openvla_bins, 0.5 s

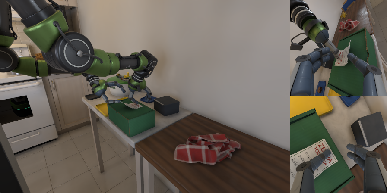R -19 20 816, 18 70 69, 94 -32 8, 40, tips 0 -29 145, 12 28 147, -12 29 147. L -131 -6 776, 92 37 -14, -39 91 -18, 43, tips 0 31 146, 12 -29 147, -12 -29 147. Base. Camera 436, -2 -93 -36

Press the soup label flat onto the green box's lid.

96 139 106 128 128 128 91 128 128 128 128 128 128 128 128 128 121 59 169 128 128 128 122 128 128 128 128 128 128 128 128 128 128 128 128
